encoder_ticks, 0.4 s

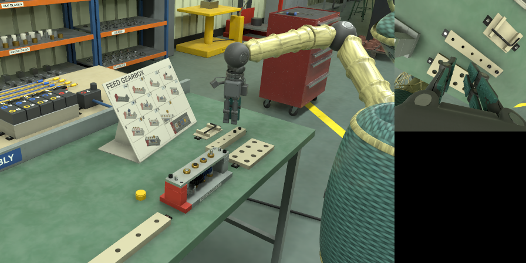R joints 125 42 71 116 -65 -85 49, 620 -115 960, 0 -1 -100, 33 -94 1, 28. Torso joints 453. Base. Camera -39 1022 1527, 52 -73 -44, -80 -60 4
3473,2528,2850,3369,1310,1086,2604,28,453,0,0,2048

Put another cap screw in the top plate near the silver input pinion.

3452,2592,2823,3321,1263,1067,2474,28,453,0,0,2048
